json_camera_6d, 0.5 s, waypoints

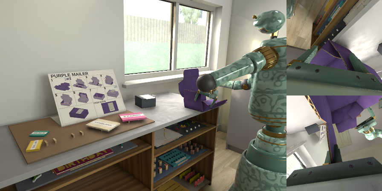R 468 -84 1629, -74 21 -64, 66 5 -75, 3. L 420 47 1358, -16 73 67, -90 -39 20, 104. Base. Camera 440, 1 -97 -23
{"right": {"position": [0.468, -0.084, 1.629], "rotation": [0.121, 0.977, 0.173, 0.662, 0.050, -0.748], "gripper": 0.003}, "left": {"position": [0.420, 0.047, 1.358], "rotation": [-0.404, 0.569, -0.716, -0.900, -0.387, 0.201], "gripper": 0.104}, "base": [0.000, 0.000, 0.000]}

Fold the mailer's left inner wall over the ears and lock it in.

{"right": {"position": [0.480, -0.082, 1.613], "rotation": [0.054, 0.968, 0.243, 0.669, 0.145, -0.729], "gripper": 0.000}, "left": {"position": [0.404, 0.032, 1.387], "rotation": [-0.517, 0.462, -0.721, -0.833, -0.467, 0.297], "gripper": 0.090}, "base": [0.000, 0.000, 0.000]}
